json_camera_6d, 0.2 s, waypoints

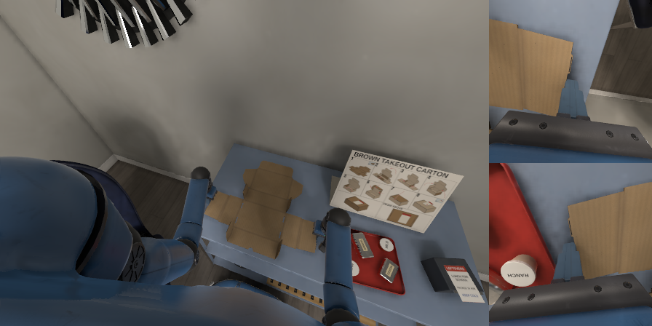R 332 334 855, 0 61 79, -94 -26 21, 0. L -180 189 966, 0 62 79, -94 -27 21, 0. Base. Head 20 52. Camera 1701, 0 -61 -79
{"right": {"position": [0.332, 0.334, 0.855], "rotation": [-0.336, 0.744, -0.578, -0.942, -0.264, 0.207], "gripper": 0.000}, "left": {"position": [-0.180, 0.189, 0.966], "rotation": [-0.337, 0.742, -0.579, -0.941, -0.267, 0.206], "gripper": 0.000}, "base": [0.000, 0.000, 0.000], "head": [0.352, 0.909]}

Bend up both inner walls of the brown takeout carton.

{"right": {"position": [0.317, 0.313, 0.838], "rotation": [-0.335, 0.746, -0.576, -0.942, -0.265, 0.205], "gripper": 0.000}, "left": {"position": [-0.165, 0.178, 0.942], "rotation": [-0.338, 0.742, -0.578, -0.941, -0.266, 0.208], "gripper": 0.000}, "base": [0.000, 0.000, 0.000], "head": [0.353, 0.908]}
